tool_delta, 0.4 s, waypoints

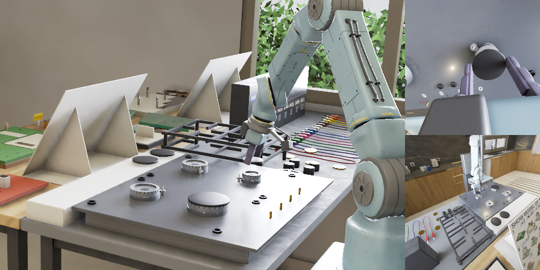R 146 468 1705, -23 97 12, 44 -1 90, 54. Base. Camera 585, 1 23 97, 100 -5 0

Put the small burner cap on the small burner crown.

R498501501499500501490 B500500500
